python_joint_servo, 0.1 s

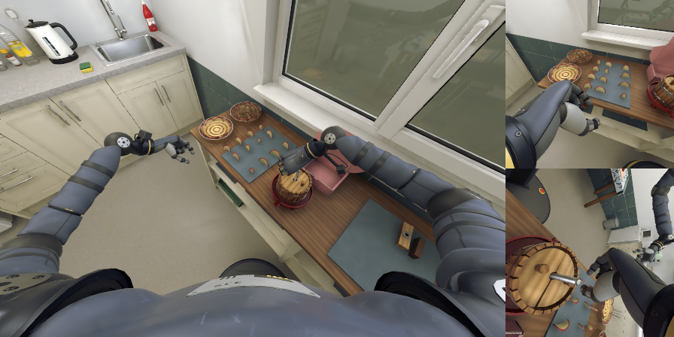R joints 49 45 -63 95 93 -62 -101, 512 -134 186, 44 18 -88, -58 81 -12, 12, tips 15 28 124, 15 66 125, 6 43 73, -10 41 66, -22 40 59. L joints 21 50 -21 92 85 -56 9, 542 259 226, -14 -59 -80, -98 20 2, 18, tips 15 -24 124, 15 -70 125, 6 -44 74, -10 -40 66, -21 -39 60. Torso joints 813. Base. Camera 122 0 753, 57 1 -82, 1 -100 0
right.servo_j([0.852, 0.786, -1.106, 1.656, 1.621, -1.082, -1.766])
right.gripper.move(0.012)
right.move_thumb(0.015, 0.028, 0.124)
right.move_index(0.015, 0.066, 0.125)
right.move_middle(0.006, 0.043, 0.073)
right.move_ring(-0.010, 0.041, 0.066)
right.move_little(-0.022, 0.040, 0.059)
left.servo_j([0.366, 0.871, -0.372, 1.606, 1.488, -0.985, 0.148])
left.gripper.move(0.018)
left.move_thumb(0.015, -0.024, 0.124)
left.move_index(0.015, -0.070, 0.125)
left.move_middle(0.006, -0.044, 0.074)
left.move_ring(-0.010, -0.040, 0.066)
left.move_little(-0.021, -0.039, 0.060)
torso.move(0.813)
base.move(0.000, 0.000, 0.000)

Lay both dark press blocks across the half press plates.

right.servo_j([0.881, 0.768, -1.131, 1.741, 1.467, -1.040, -1.349])
right.move_middle(0.006, 0.043, 0.074)
right.move_ring(-0.010, 0.040, 0.066)
right.move_little(-0.021, 0.039, 0.060)
left.servo_j([0.368, 0.872, -0.371, 1.609, 1.490, -0.988, 0.153])
left.move_thumb(0.015, -0.023, 0.124)
left.move_index(0.015, -0.070, 0.126)
left.move_middle(0.006, -0.043, 0.074)
left.move_little(-0.021, -0.039, 0.059)
